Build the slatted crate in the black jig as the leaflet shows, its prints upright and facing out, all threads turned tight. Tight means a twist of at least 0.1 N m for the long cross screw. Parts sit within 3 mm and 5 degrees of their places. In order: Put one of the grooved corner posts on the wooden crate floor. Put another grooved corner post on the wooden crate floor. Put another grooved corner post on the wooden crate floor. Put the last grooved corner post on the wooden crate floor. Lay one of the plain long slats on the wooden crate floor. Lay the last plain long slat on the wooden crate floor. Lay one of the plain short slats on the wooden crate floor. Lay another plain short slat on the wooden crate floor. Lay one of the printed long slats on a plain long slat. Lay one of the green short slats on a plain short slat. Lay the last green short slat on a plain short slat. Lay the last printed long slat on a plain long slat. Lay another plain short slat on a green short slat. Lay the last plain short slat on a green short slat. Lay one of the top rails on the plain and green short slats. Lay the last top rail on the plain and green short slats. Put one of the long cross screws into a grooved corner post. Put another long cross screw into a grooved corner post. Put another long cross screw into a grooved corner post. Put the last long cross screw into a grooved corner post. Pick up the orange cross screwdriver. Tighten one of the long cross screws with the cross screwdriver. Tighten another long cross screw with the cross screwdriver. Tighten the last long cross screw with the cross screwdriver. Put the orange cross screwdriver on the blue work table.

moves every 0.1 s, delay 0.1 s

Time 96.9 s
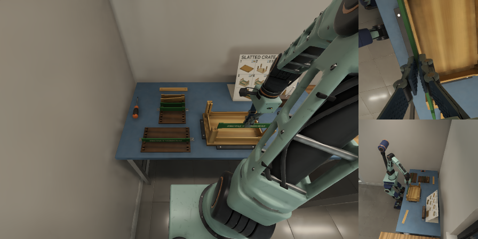C552 R578626344501600500499500600005e545502283 E500553

R502505500498500499500
R501506500
R500506500
R500510500
R500512500
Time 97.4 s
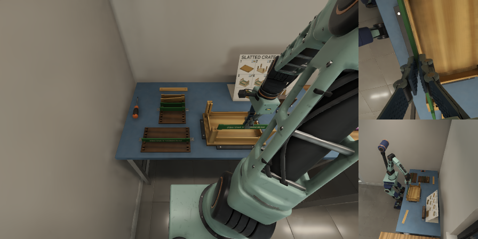C552 R579629344502600499499501600005e546502285 E500553

R499510500
hold
hold
hold
R500495500
R500489500
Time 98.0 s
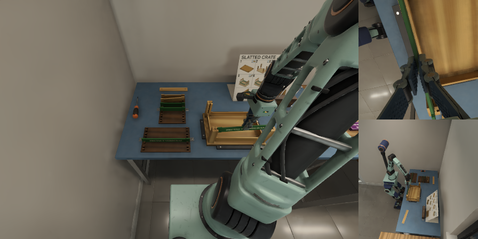C552 R578632344502600499499501600005e546503287 E500553

R501484500
R500483500
R500485500
R500488500
R500493500
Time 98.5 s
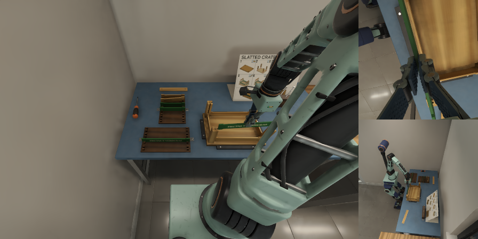C552 R578624343501600499499501600005e544501282 E500553

R500497500
hold
hold
R500504500500500503500
R500507500500501505500
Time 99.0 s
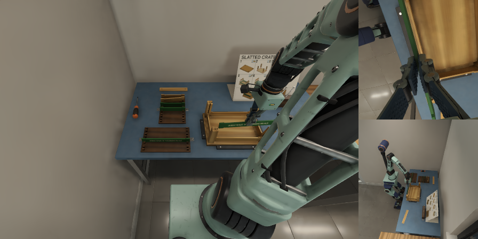C552 R578622343501600498499502600005e544501281 E500553

R500508500500501506500
R499506500501500506500
R499504500
R500501500500500501500
hold
